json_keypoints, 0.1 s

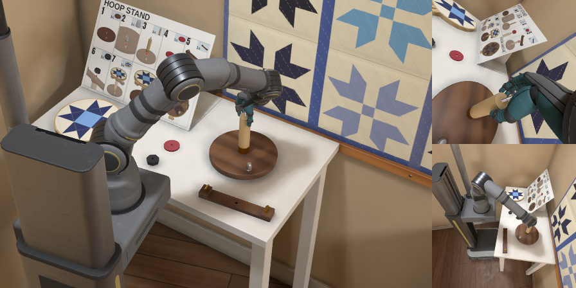R 442 -207 149, 1 0 -100, 73 68 0, 37, tips 12 15 105, 20 64 106, 5 64 105. Base. Camera -1040 -696 1425, 70 27 -66, 37 -93 1
{"arm": {"points": [441.0, -206.4, 268.8, 421.4, -226.4, 148.7, 463.1, -187.5, 149.0], "thumb": [12.2, 14.6, 104.9], "index": [19.6, 64.5, 105.7], "middle": [5.3, 64.0, 105.1]}, "base": [0.0, 0.0, 0.000]}

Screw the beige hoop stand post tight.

{"arm": {"points": [438.8, -208.4, 266.6, 435.7, -236.4, 146.5, 444.6, -179.8, 146.7], "thumb": [12.2, 14.8, 104.8], "index": [20.2, 65.2, 105.6], "middle": [5.3, 64.4, 105.0]}}
